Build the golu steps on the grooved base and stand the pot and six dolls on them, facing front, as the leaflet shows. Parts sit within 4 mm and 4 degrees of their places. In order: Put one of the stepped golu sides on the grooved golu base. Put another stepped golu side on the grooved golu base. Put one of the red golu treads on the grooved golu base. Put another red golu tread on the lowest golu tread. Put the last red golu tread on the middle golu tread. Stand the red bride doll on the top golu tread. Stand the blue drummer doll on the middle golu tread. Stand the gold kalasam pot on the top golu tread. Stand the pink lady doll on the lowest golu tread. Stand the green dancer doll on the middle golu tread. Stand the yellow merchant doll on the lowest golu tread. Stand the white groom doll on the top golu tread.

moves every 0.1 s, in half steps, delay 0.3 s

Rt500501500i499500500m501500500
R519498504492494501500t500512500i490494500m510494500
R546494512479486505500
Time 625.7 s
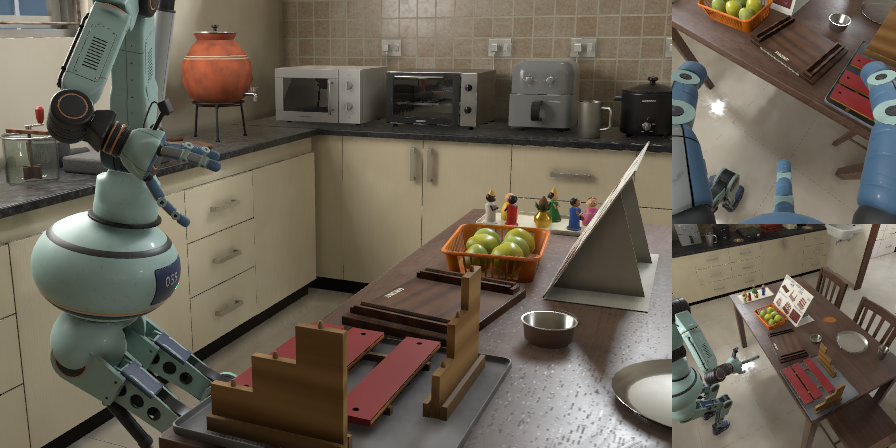C514 R438564598587547514491542410142t500418647i571541647m429541647e397477653

R569492518466476510500t500510499i491495499m509495499
R579492521457468511500t500507499i491495499m509495499
R582490520452460512500t500506500i490494500m510495500
R580490519451456513500t500505500i490494500m510494500
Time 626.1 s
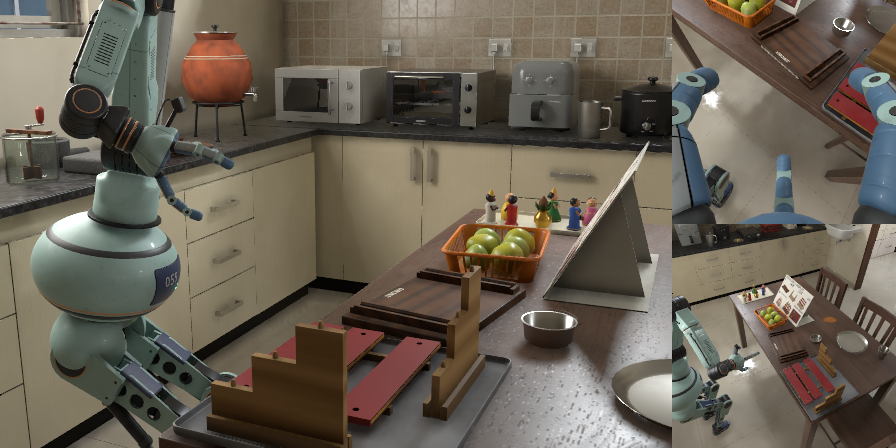C514 R447563600583553515500528404123t500430647i560535647m440535647e400476658

R576490518452454512500t500506500i489494500m511494500
R571492518453450510500t500507500i490494500m510494500
R565492516456448510500t500508500i490494500m510494500
R567492517458446509500t500509500i490494500m510494500
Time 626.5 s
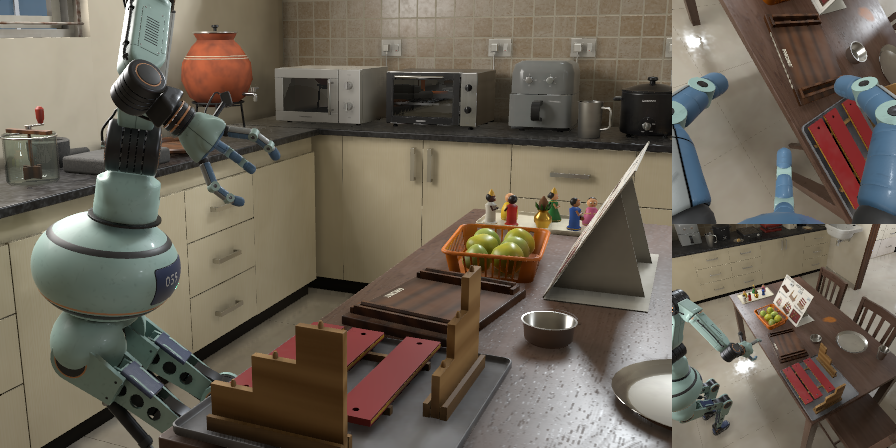C514 R464561604572567519531493405099t500438646i548528647m452528647e405474665

R567492517461444509500t500509500i490494500m510494500
R565492516464440508500t500509500i496498500m504497500
R564494515468440506500t500511500i496498500m504498500
R565494516471440506500t500508500i499500500m501500500
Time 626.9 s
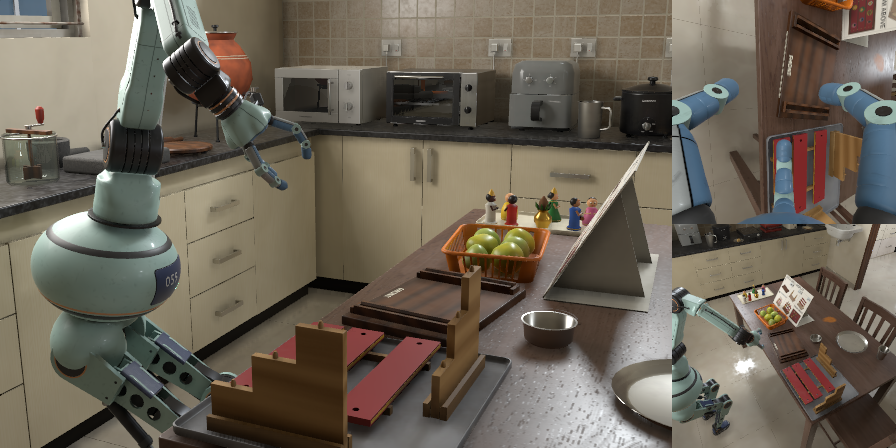C514 R478560608557579523568470433073t500449646i536521647m464521647e410476666

R567494517474438505500t500506499i489494497m511494497
R567492517476436505500t500505500i499499500m501499500
R571494518478434503500t500509498i490494497m510494497
R576494518480434503500t500502500i504502501m496502501
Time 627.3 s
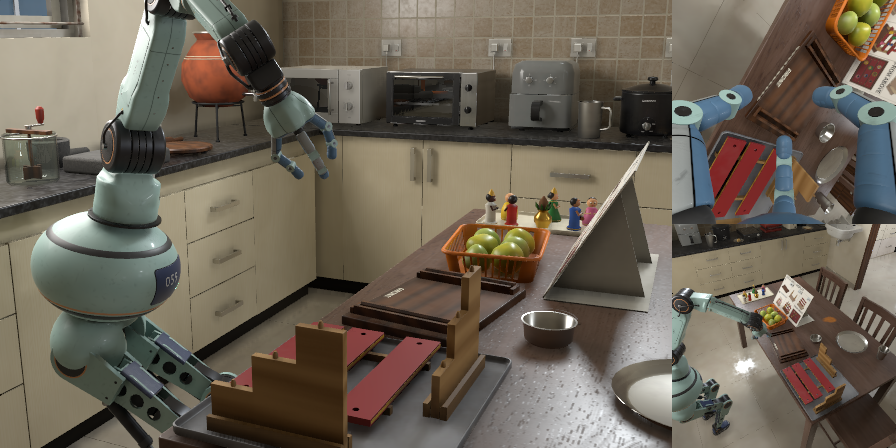C514 R492559611541587527591464479059t500460646i531518646m469518646e418480662

R579494521485434504500t500499501
R583494522490436503500
R583494522493444502500
R576494518496456499500
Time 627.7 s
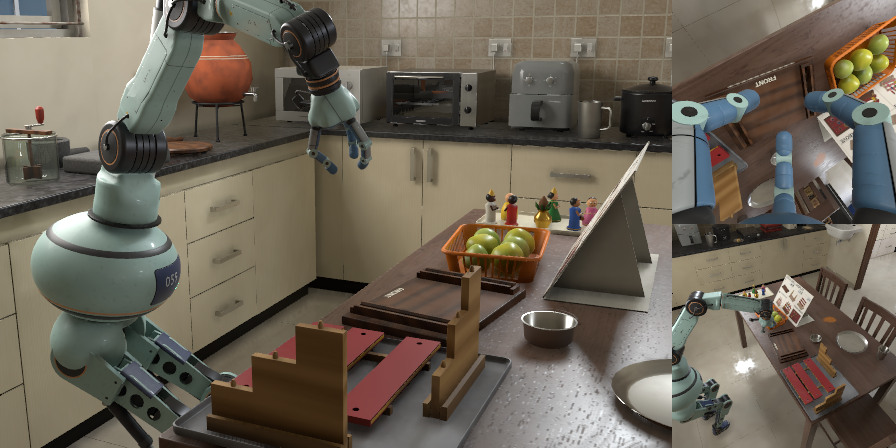C514 R508557615523593530589468531053t500464646i529517646m471517646e431490656

R552496513498472499500
hold
R502500501501498498500
hold
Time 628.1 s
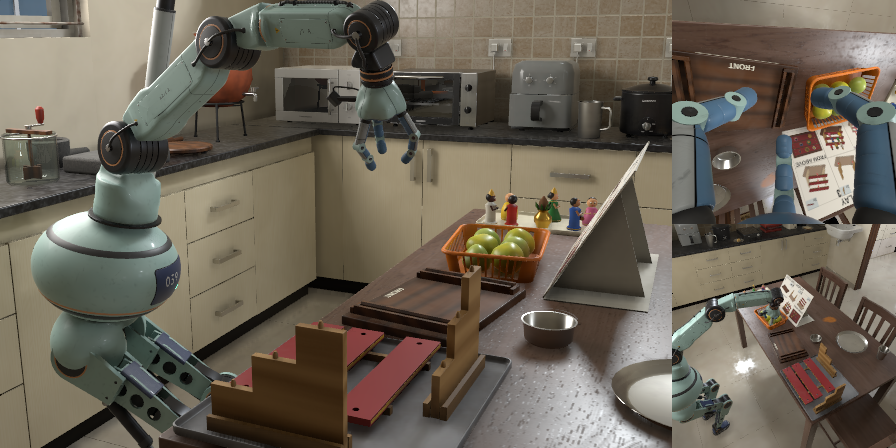C514 R523556619511594532574471561058t500463647i532518646m468518646e446508649

hold
B501499500
B502496499
R501500498 B504493498
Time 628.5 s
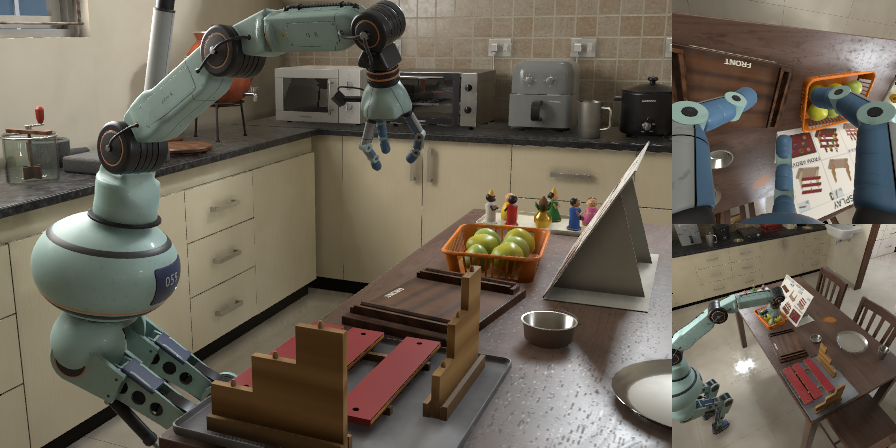C514 R523556619511594533573470562058t500463647i532518646m468518646e447508649

B505489498
B507485497
B509481496
B511478495
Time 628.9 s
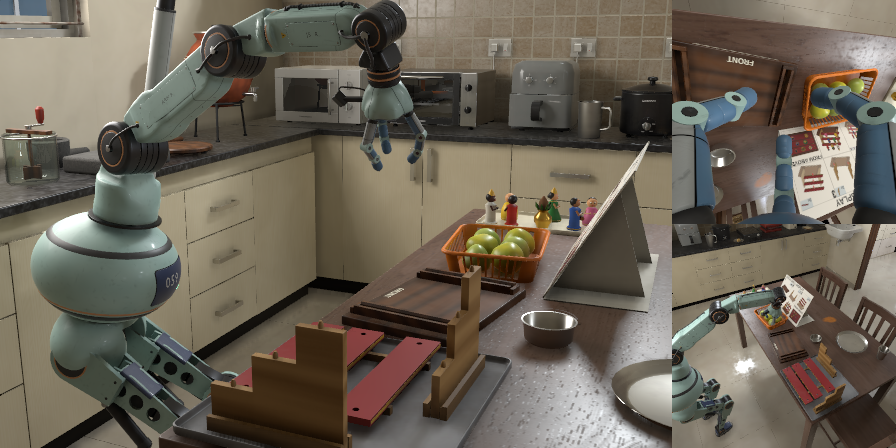C514 R524556616511594533573470561058t500463647i532518646m468518646e447508646

B513476495
B514472495
B515470494
B516468493
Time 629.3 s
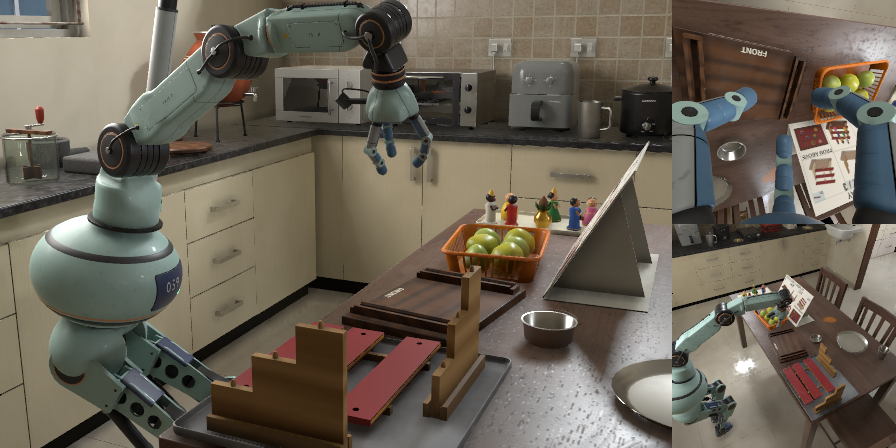C514 R526556604512594532574470560058t500463647i532518646m468518646e450508635

B517466493
B517465493
B518464492
B519463492
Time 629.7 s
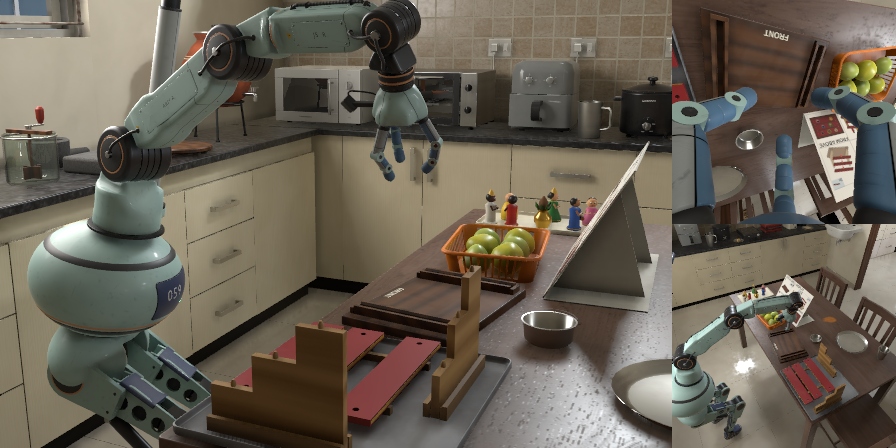C514 R529556586512594532575470559058t500463647i532518646m468518646e453508619

B519462492
B519462492
B519462492
B519462493
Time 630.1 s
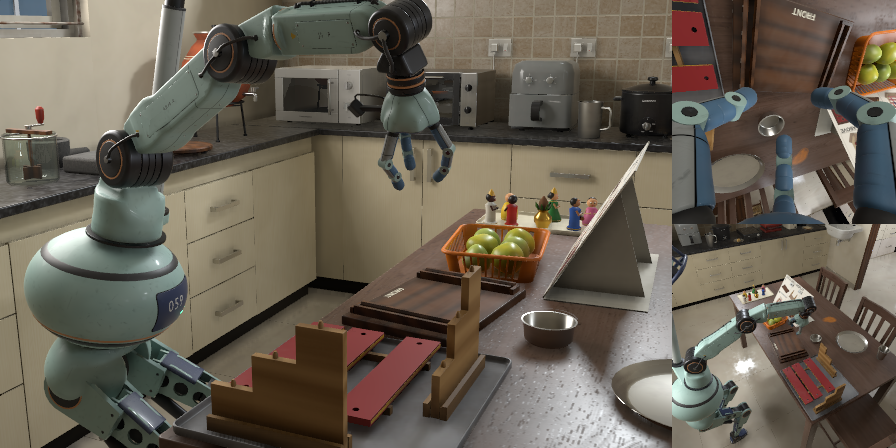C514 R532556565513594532577470557058t500463647i532518646m468518646e456508600

B518463493
B517464492
B516467493
B516469494
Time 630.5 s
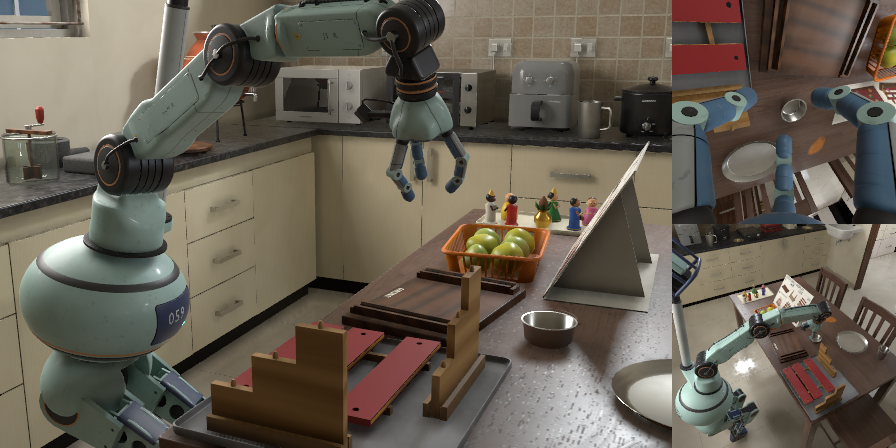C514 R534556544514594532578470555058t500463647i532518646m468518646e460508580

B515471494
B514473494
B512476495
B510479496
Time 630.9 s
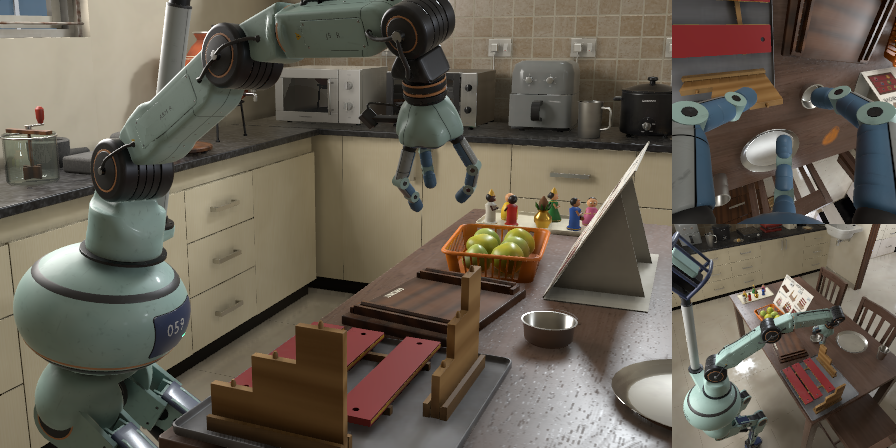C514 R535556526514594531579470553058t500463647i532518646m468518646e462508564

B509482496
B507486497
B505490498
B503494499
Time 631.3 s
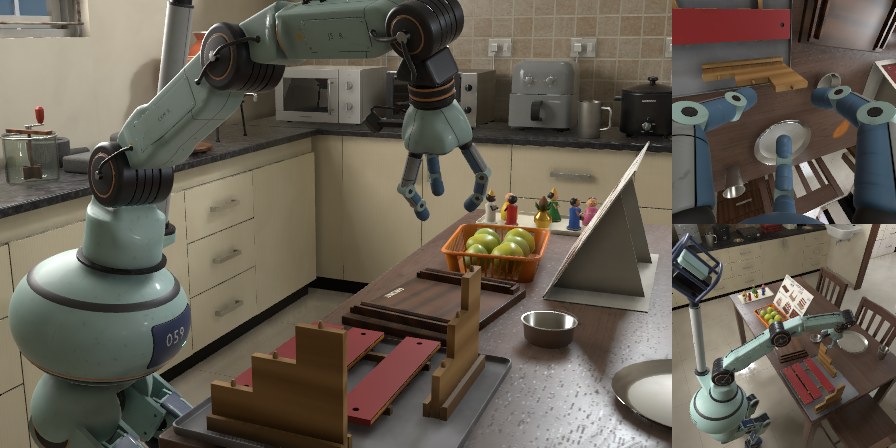C514 R536556514515594531580470552058t500463647i532518646m468518646e463508553

hold
hold
hold
hold
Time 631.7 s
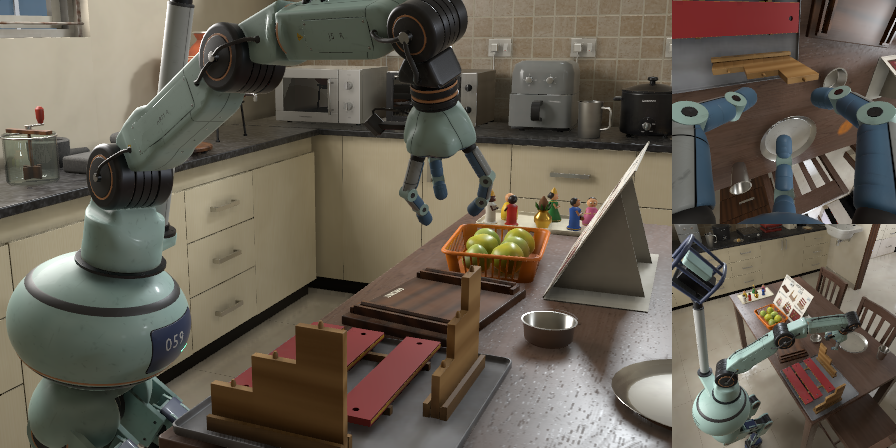C514 R536556510515594531580470552058t500463647i532518646m468518646e463508549

hold
R500504500
R500516500e500514500
R500532500e503532500
R500546500e502542501
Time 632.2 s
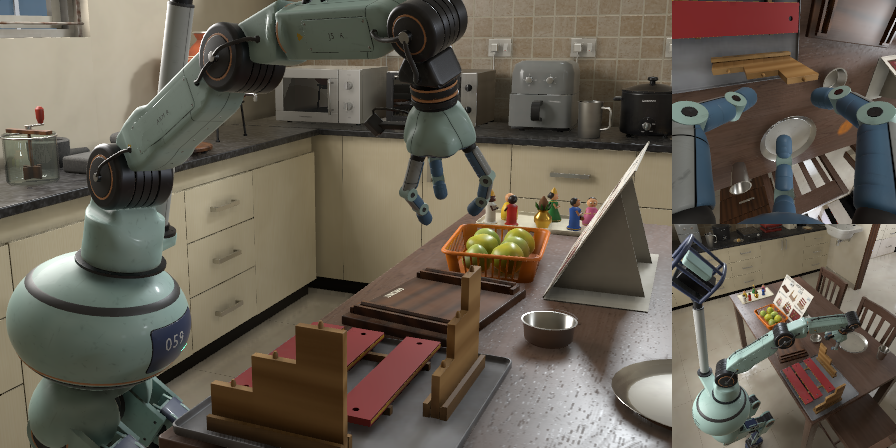C514 R536556510515594531580470552058t500463647i532518646m468518646e463508549

R500550500e502542501
R500548500e503540502
R500538500e503538502
R500522500e502526501
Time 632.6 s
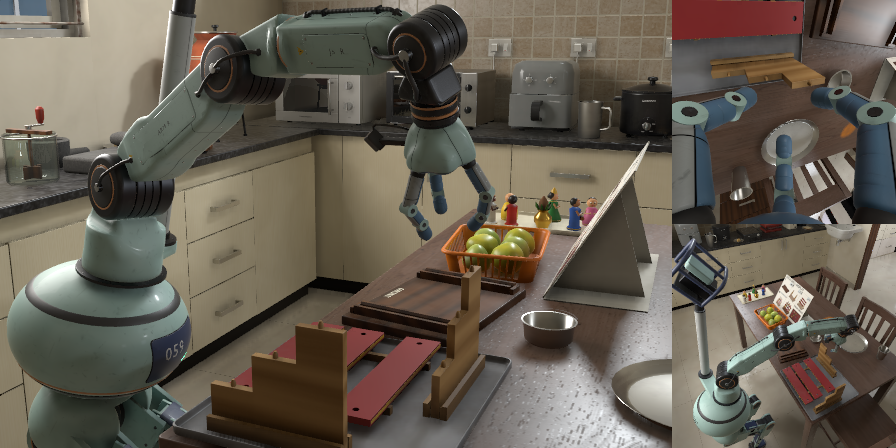C514 R536564510515594531580470552058t500463647i532518646m468518646e464516550

hold
R500498500
hold
hold
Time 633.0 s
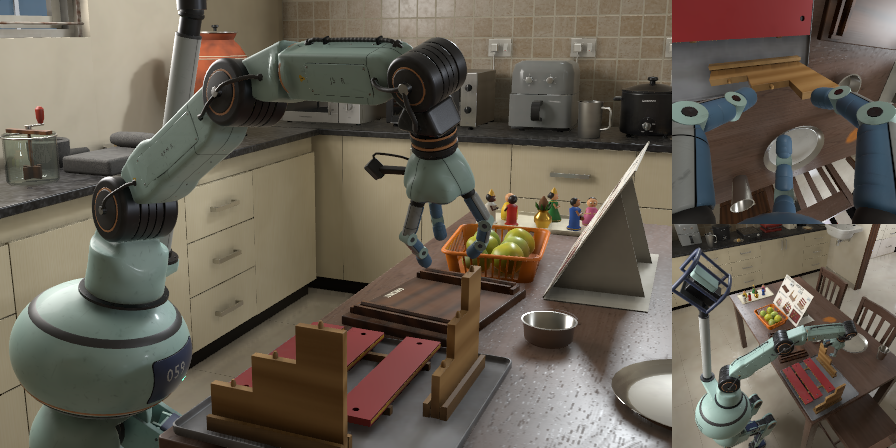C514 R536571510515594531580470552058t500463647i532518646m468518646e464522550

R500502500
R503510500
R511534498
R518560499500498503500
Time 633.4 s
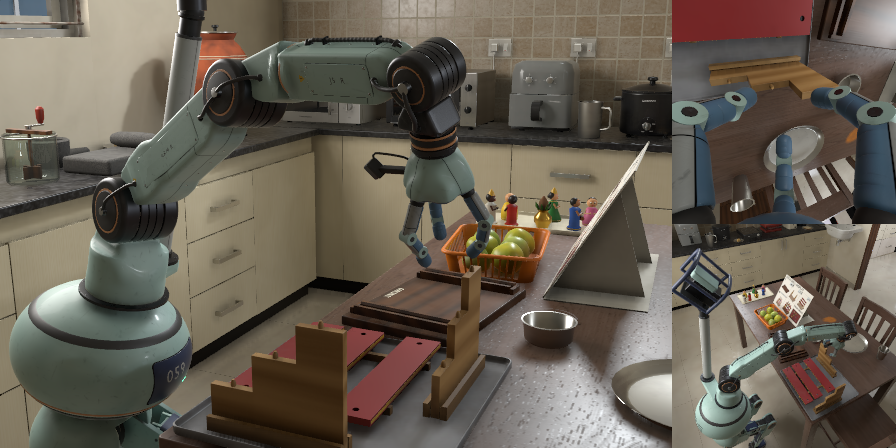C514 R536571510515594531580470552058t500463647i532518646m468518646e464522550

R524578505
R521584513
R513578519500498500500
R509566522
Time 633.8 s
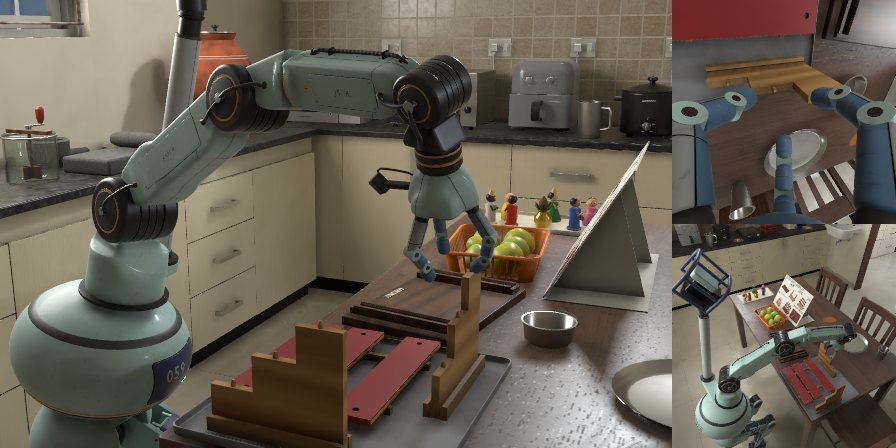C514 R539580510514594532580471552058t500463647i532518646m468518646e467526549

R508552516
R505534511
R502516507
hold
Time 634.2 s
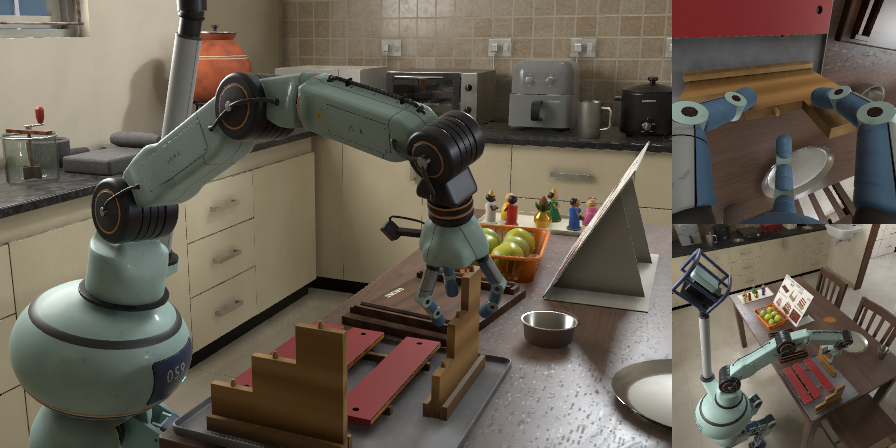C514 R542596514513594532579471553058t500463647i532518646m468518646e469527551

hold
Rt500505500i494497500m506497500
Rt500514500i493496502m506496502
Rt500514500i493496501m506496502
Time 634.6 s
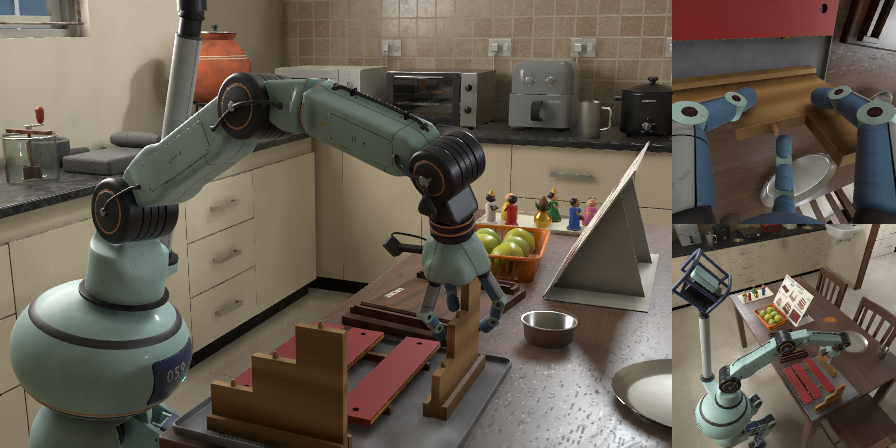C514 R542600516513594532579471553058t500463647i532518646m468518646e469526551

Rt500510500i491495501m507496502
Ri490494499m509495500
Rm510494499
Rm511494498
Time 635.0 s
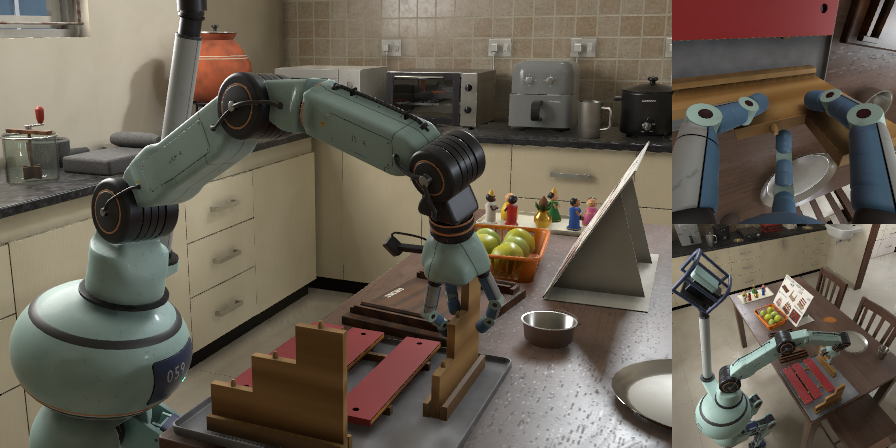C514 R542600516513594532580471553037t500477647i524514648m475514648e469526551

Rm511494497
Rm511494496
Rm512493495
Rt500501499i498501499m513493494
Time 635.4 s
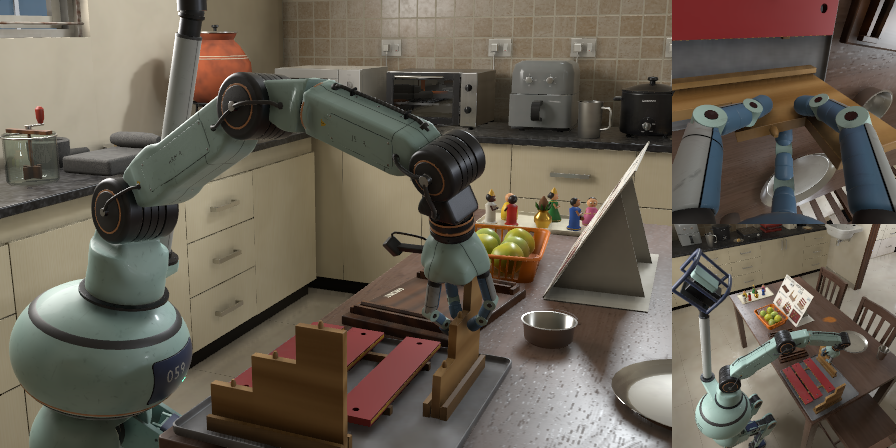C514 R542600516513594532579471553022t500479647i517509647m487508647e469526551

Rt500502499i497502499
R500496500t500503498i495504498
R500472500t500504498i494505498
R501446508500502500500t500505498i492506498
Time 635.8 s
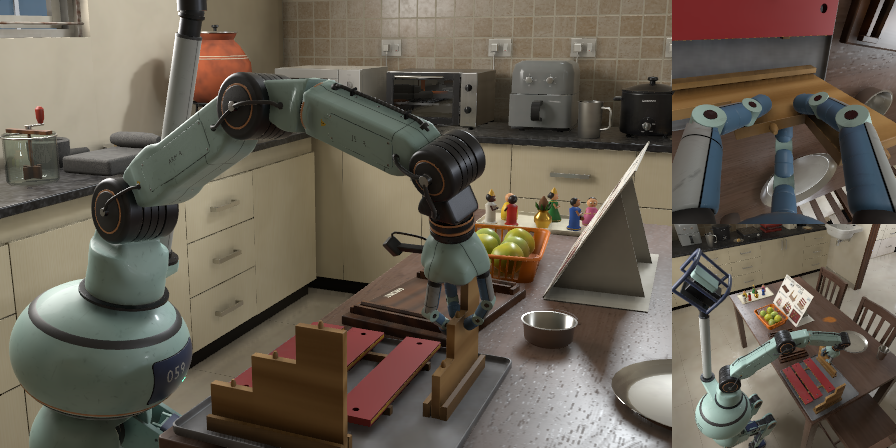C514 R542600516513594532580471553020t500478647i518508647m489506647e469526551

R507444538500508500500
R515456571500514500500
R516476589498524499500
R518490600500534497500
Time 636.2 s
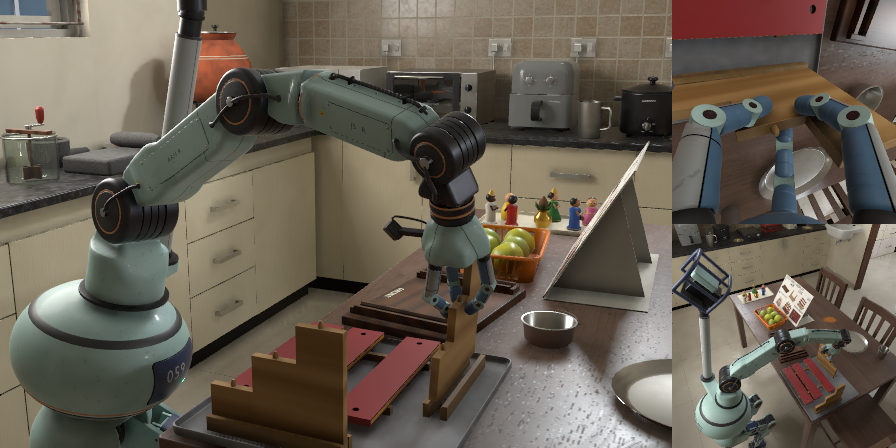C514 R543591519514594531581471551020t500479646i517511646m489507647e468522554

R518494600500540497500
R518496600498546499500
R517496599498550499500
R518496600500552497500
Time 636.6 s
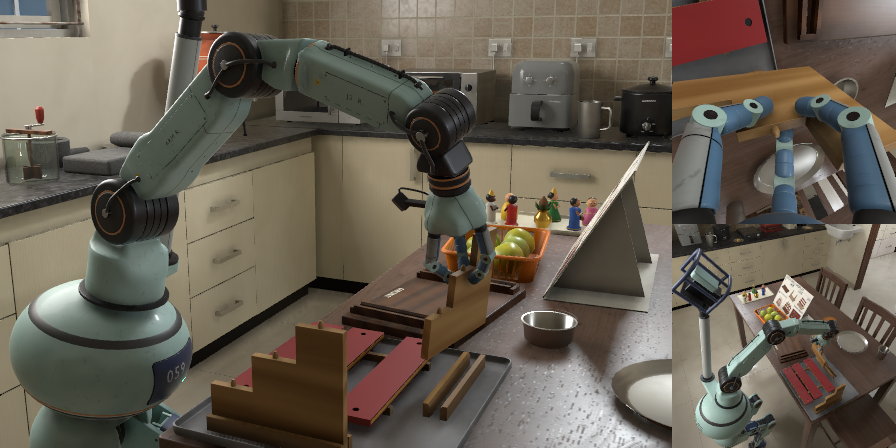C514 R547588540522594526590470531020t500480646i517511646m488507648e462508568

R519496599500552497500
R520496601498556499500
R518496600498558499500
R518496600498556499500
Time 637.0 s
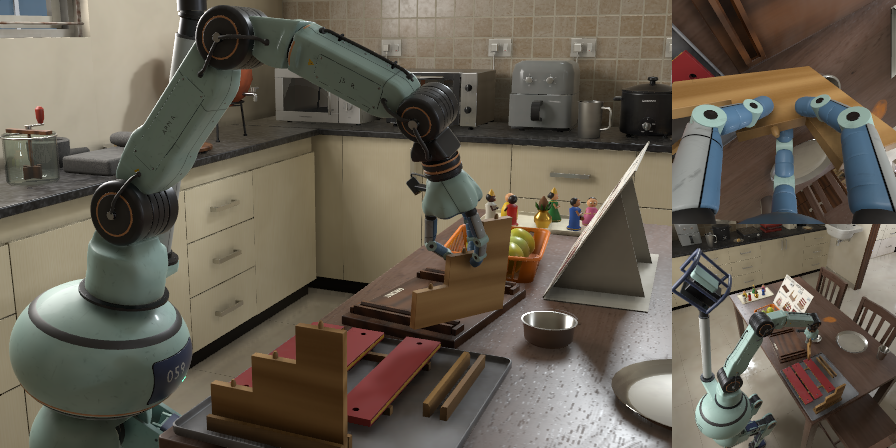C514 R552588561531594514595469494020t500480646i517511646m488507648e456499581

R520496601498556499500
R520498601498556499500
R521498600498554499500
R521496600498552499500
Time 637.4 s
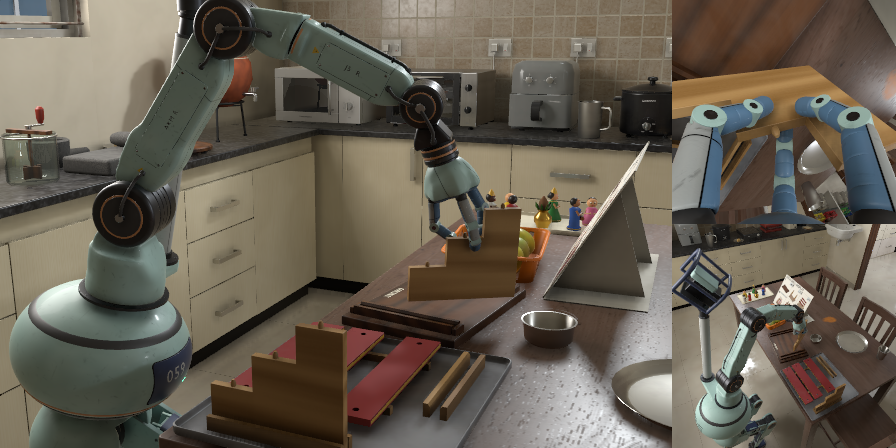C514 R556587583534594497584468456020t500480646i517511646m488507648e454497591

R520498601500548500500
R521498600499544502500
R519500593499538502500
R516504586500532500500
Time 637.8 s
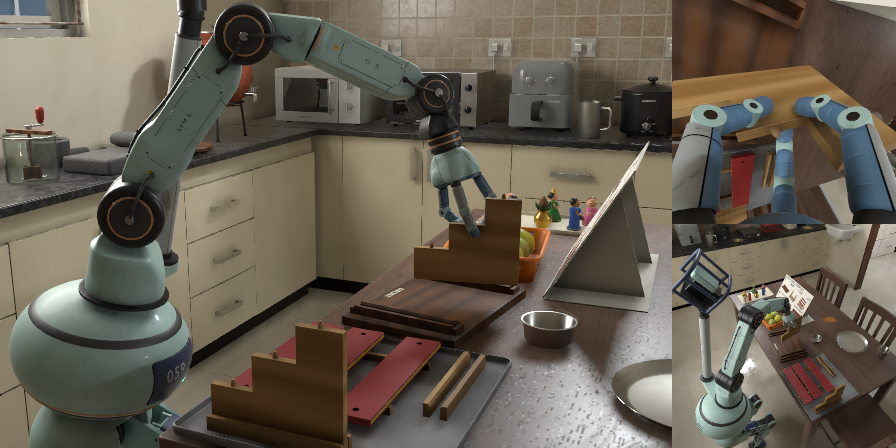C514 R561587605530594483561467428020t500480646i517511646m488507648e461501600

R513514564500520500500
R507522538500510500500
R504516518
R501506506
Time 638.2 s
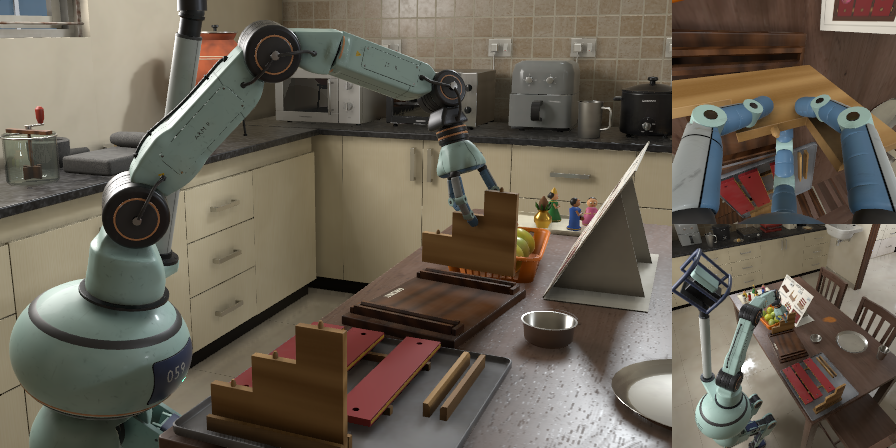C514 R564588623525594475543467416020t500480646i517511646m488507648e469509610

hold
hold
hold
R498504499499500502500
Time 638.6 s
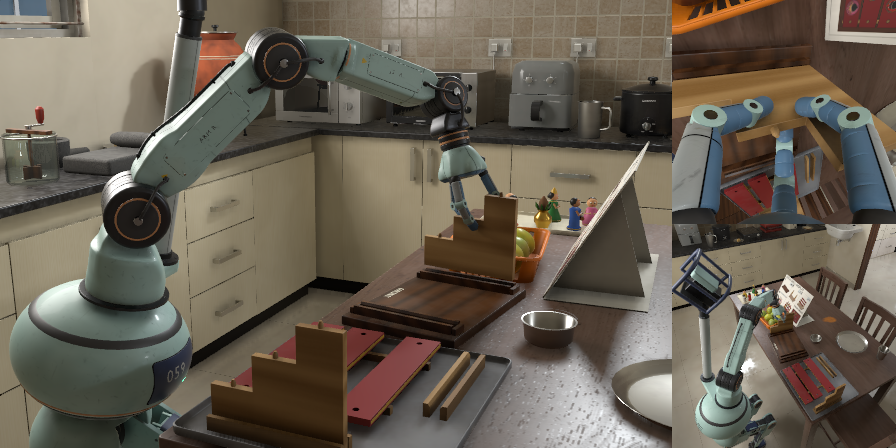C514 R565590625524594475542467415020t500480646i517511646m488507648e471510611

R497508498496500505500
R497508498496500505500
R501508498499500504500
R502510497
R502512497500500503500
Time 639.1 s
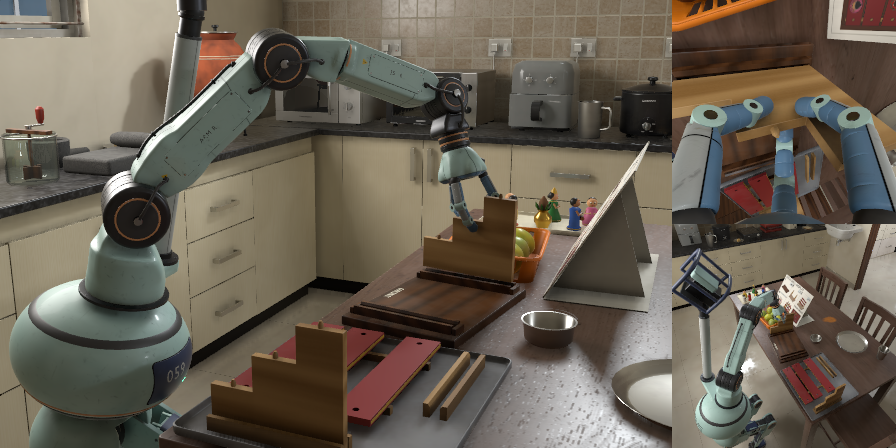C514 R564591624522594474542466416020t500480646i517511646m488507648e472511612

R501508498
R503504500
R504502498
R501504498500500497500
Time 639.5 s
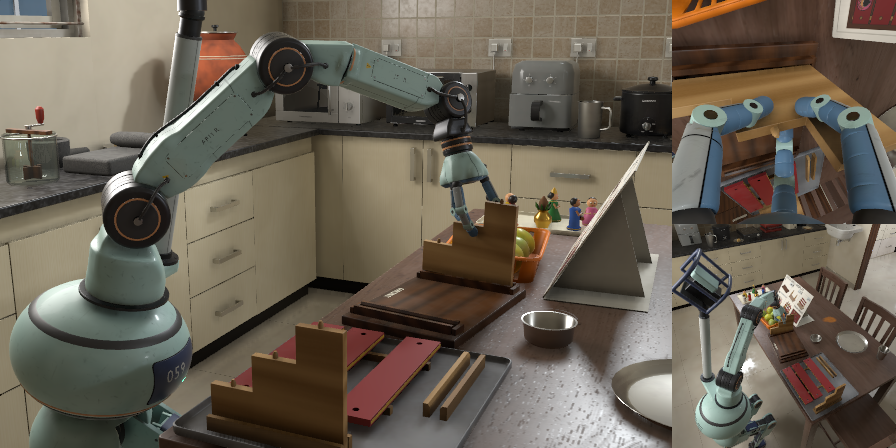C514 R565594624520594474543468416020t500480646i517511646m488507648e473513612

R497504500498500496500
R495504504496500495500
R494506505496500495500
R495508504
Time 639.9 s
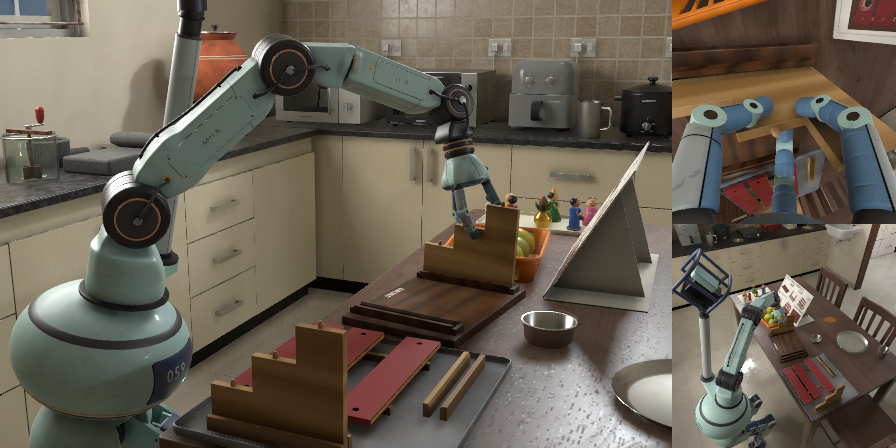C514 R565595624521594474543467416020t500480646i517511646m488507648e473513612

R499508502
R500506500
R500504500
R500506500
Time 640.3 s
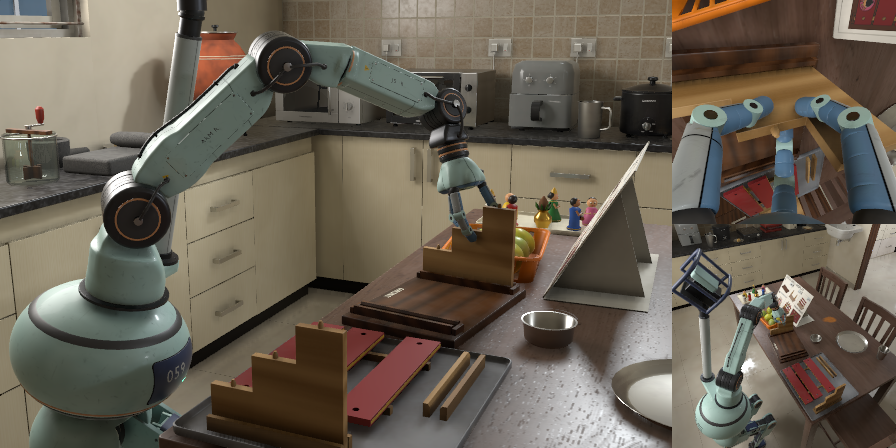C514 R564596624524593472542464417020t500480646i517511646m488507648e472512612

R500500500
hold
hold
hold
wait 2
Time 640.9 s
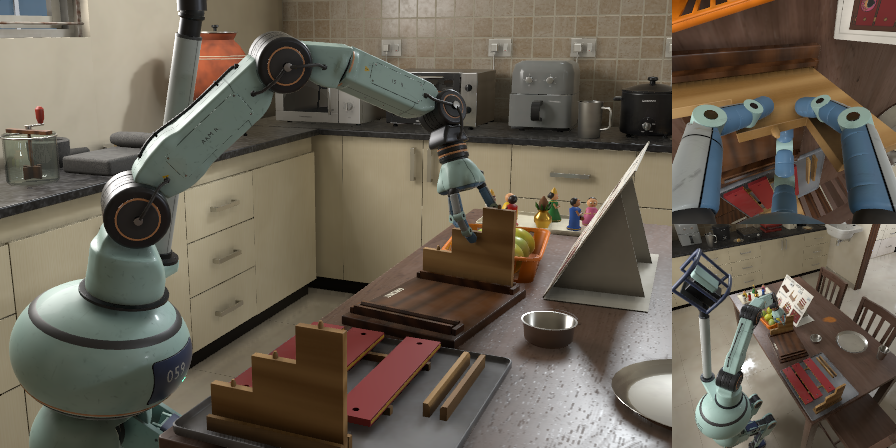C514 R564596624524593472542464417020t500480646i517511646m488508648e472512612

Rt500495500i503502500m505497497
Rt500488499i507504499m493504499
Rt500490497i506504498
Rt500490497i506505498m493504499
Rt500491501i510506501m492504500
Rt500495503i508504502m491505500
Ri505501502m490505501
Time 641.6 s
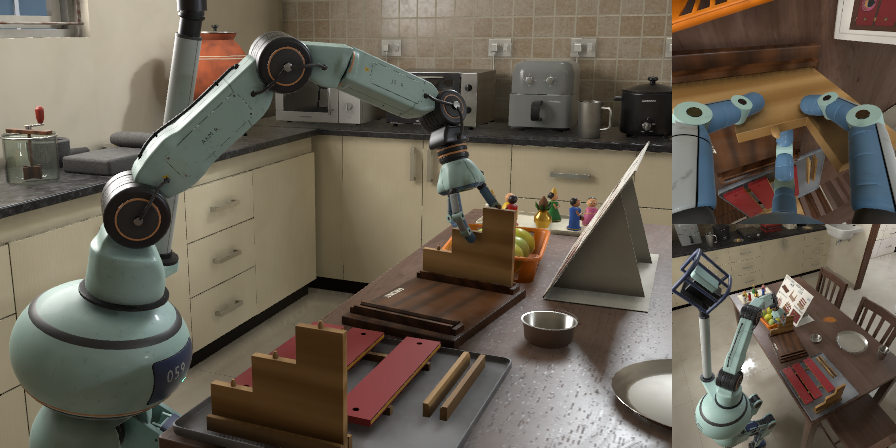C514 R564596624523593472542464417037t500469643i523515644m482511647e472512612

Rt500501501m491504500
Ri501499500
hold
Rm499501500
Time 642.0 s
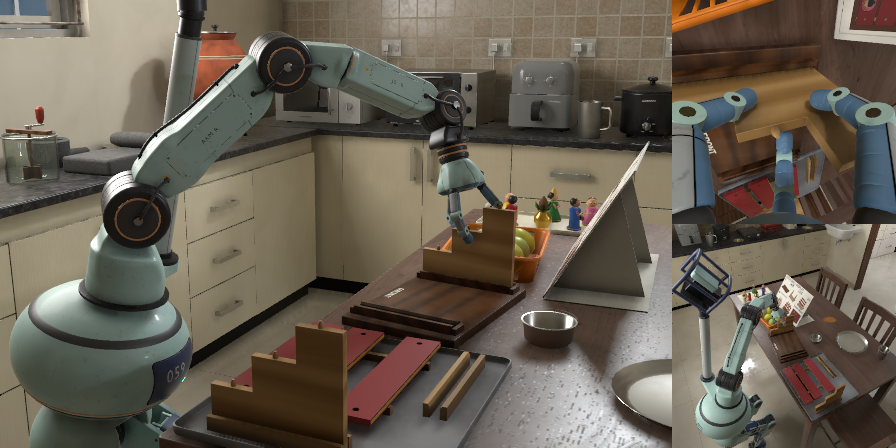C514 R564596624523593472542464417054t500464646i530518647m472516647e472512612

hold
R499496502t500499500i501501500m499501500
R491472508
R479444512
R456432502499494502500
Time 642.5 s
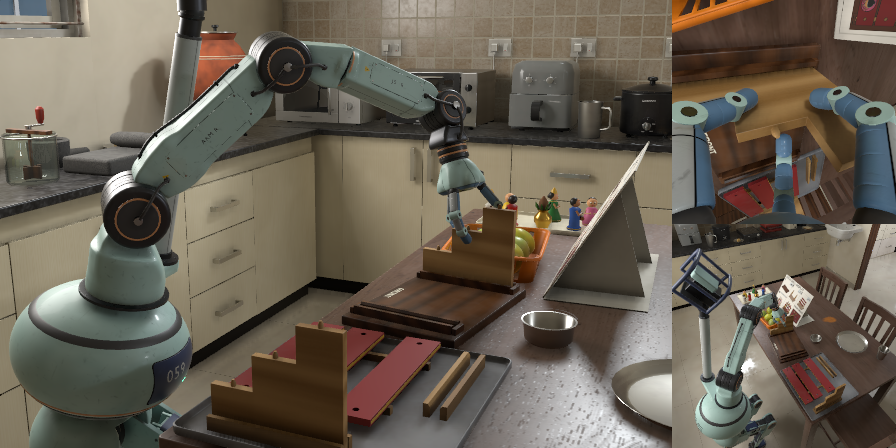C514 R564596624523593472542464417056t500464646i531518646m469518647e472512612

R436436485498488503500
R428450457496480505500
R429470431494476508500
R437482414493472510500
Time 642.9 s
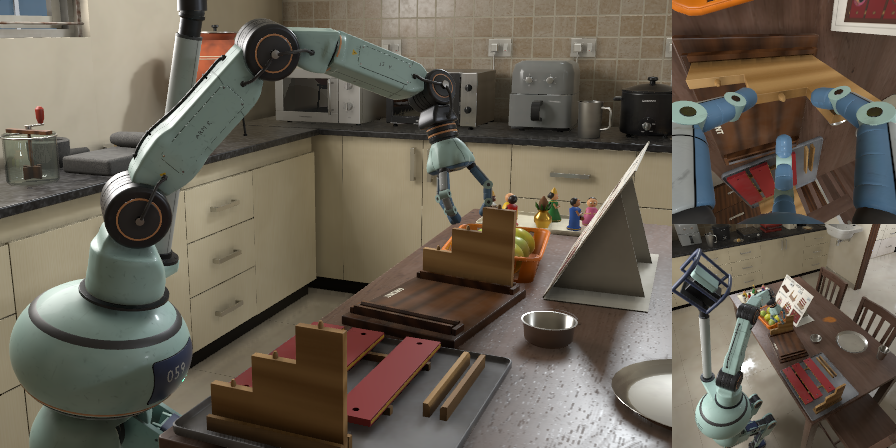C514 R555583625524593472546464419058t500463646i532519646m468518647e463503610

R444490407493468510500
R448494405493466510500
R451496404493466510500
R452496403493464510500
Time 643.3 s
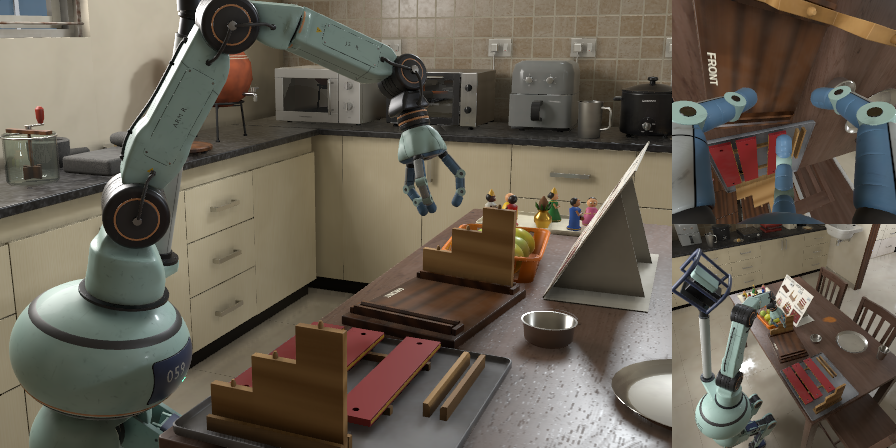C514 R541578607525593473564463433058t500463646i532519646m468518647e447492600

R452496403492462511500
R452496403490458510500
R451496402490456510500
R451496404489458512500
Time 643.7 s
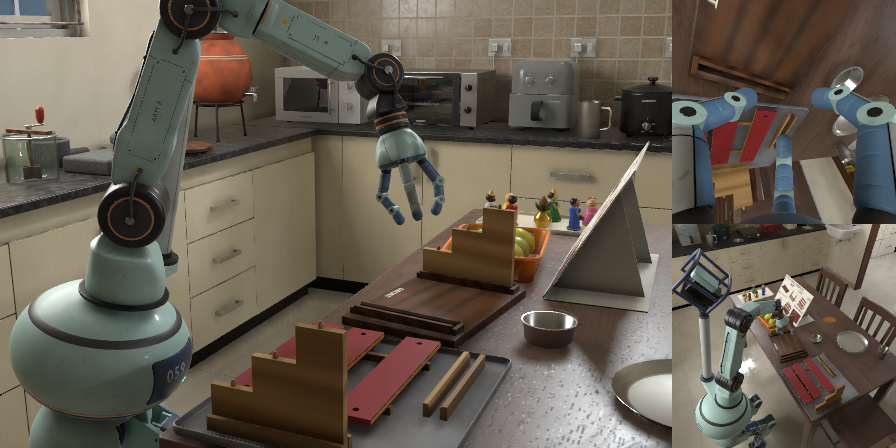C514 R530578586526594476583466455058t500463646i532519646m468518647e434487594

R452496403487456511500
R452498403488454509500
R452498403488454509500
R452496403487456511500
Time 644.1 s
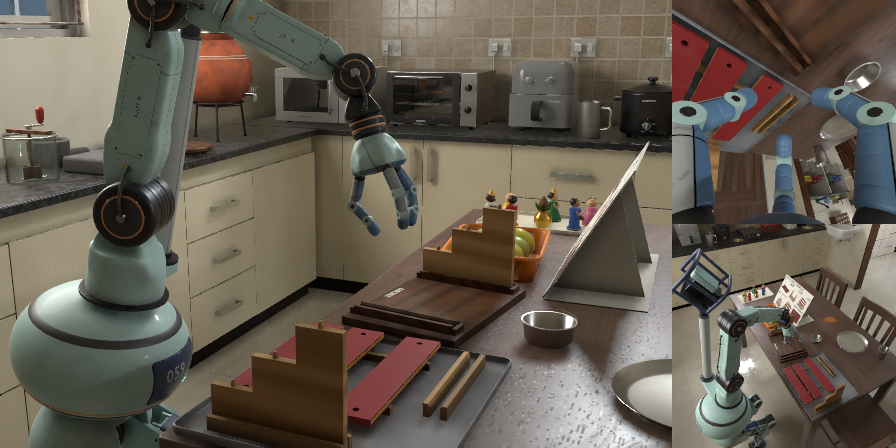C514 R519577565527594478595470488058t500463646i532519646m468518647e424485593

R452496403487456511500
R451498402487454511500
R452498403487456508500
R454498404487456508500
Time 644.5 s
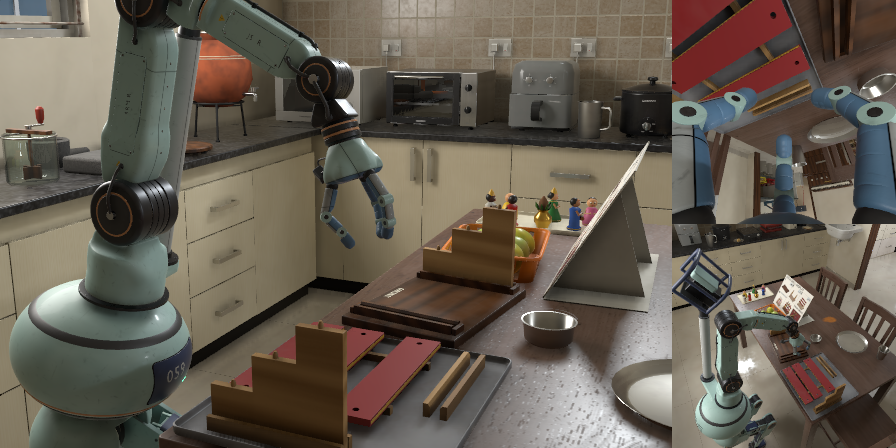C514 R509576544528594481594476523058t500463646i532519646m468518647e421484595

R452498403487456508500
R452498403488460509500
R452498403490462507500
R451498402488462506500
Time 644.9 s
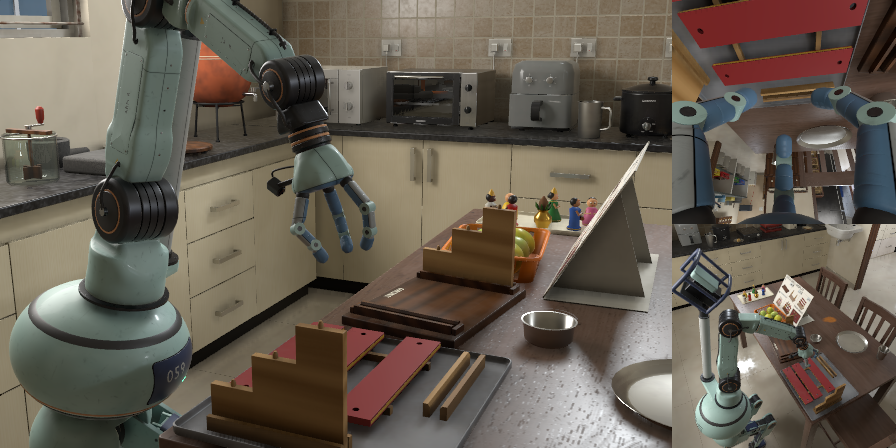C514 R498576522530594483582484555058t500463646i532519646m468518647e425485593

R452498403488464506500
R453500406491468506500
R452506403491470506500
R454518407492472504500
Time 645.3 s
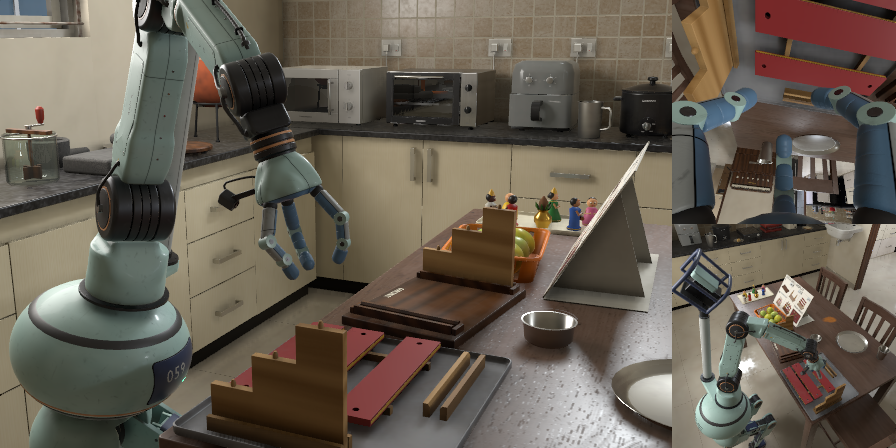C514 R487575501531594484564492577058t500463646i532519646m468518647e430487583

R460530416493476502500
R472544440493484502500
R485548467494492501500
R494530488
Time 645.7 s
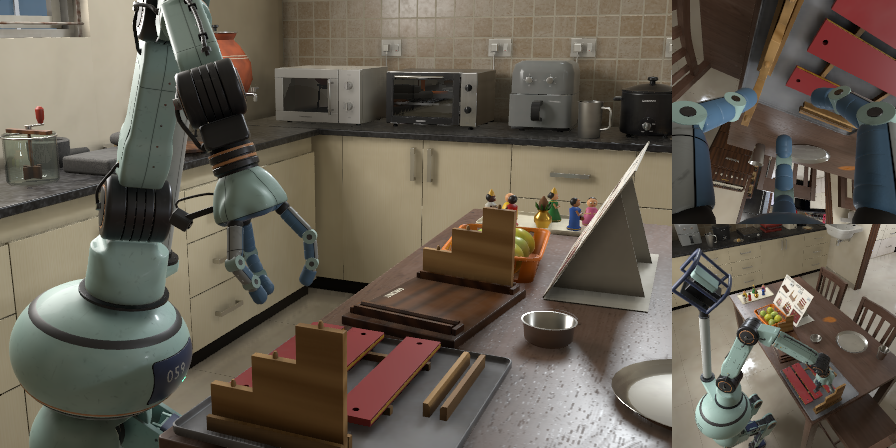C514 R477578481531594487546497589058t500463646i532519646m468518647e433492568

hold
R502502501499500502500
R502500501
hold
